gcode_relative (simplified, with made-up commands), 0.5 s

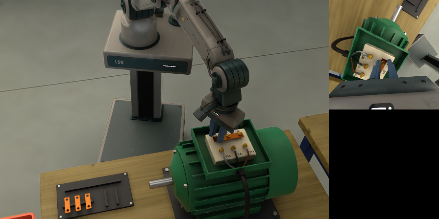R 639 299 290, 0 -2 -100, -64 -76 1, 18. Camera 1323 197 1128, -67 -4 -74, -9 100 3

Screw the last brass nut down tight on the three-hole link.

G91 G1 X0.1 Y0.7 Z0.8 A0.2 B0.0 C0.1 S0.0
